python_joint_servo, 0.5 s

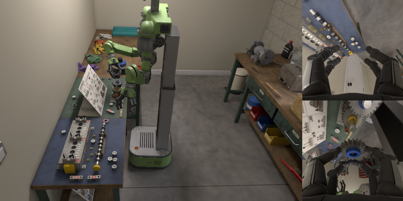R joints -17 -39 82 67 153 152 -61, 329 27 1046, -28 48 -83, -87 -50 0, 52, tips 19 -33 146, 18 35 146, -18 5 141, -18 -5 142. L joints 75 -32 74 90 129 143 24, 201 574 1106, 17 33 -93, -88 47 0, 64, tips 18 40 146, 18 -40 147, -18 -40 146, -18 40 147. Torso joints 823. Base. Camera 71 1739 2023, -2 -81 -58, -100 0 5
right.servo_j([-0.305, -0.673, 1.435, 1.171, 2.678, 2.645, -1.068])
right.gripper.move(0.052)
right.move_thumb(0.019, -0.033, 0.146)
right.move_index(0.018, 0.035, 0.146)
right.move_middle(-0.018, 0.005, 0.141)
right.move_ring(-0.018, -0.005, 0.142)
left.servo_j([1.309, -0.561, 1.288, 1.572, 2.252, 2.490, 0.413])
left.gripper.move(0.064)
left.move_thumb(0.018, 0.040, 0.146)
left.move_index(0.018, -0.040, 0.147)
left.move_middle(-0.018, -0.040, 0.146)
left.move_ring(-0.018, 0.040, 0.147)
torso.move(0.823)
base.move(0.000, 0.000, 0.000)

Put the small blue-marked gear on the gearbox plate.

right.servo_j([-0.295, -0.684, 1.445, 1.172, 2.673, 2.652, -1.083])
right.gripper.move(0.037)
right.move_thumb(0.018, -0.001, 0.135)
right.move_index(0.020, -0.012, 0.125)
right.move_middle(-0.018, -0.021, 0.125)
right.move_ring(-0.018, 0.021, 0.125)
left.servo_j([1.308, -0.576, 1.295, 1.586, 2.248, 2.494, 0.411])
left.move_index(0.018, -0.041, 0.147)
left.move_middle(-0.018, -0.041, 0.146)
left.move_ring(-0.018, 0.041, 0.147)
base.move(0.000, 0.033, -0.114)
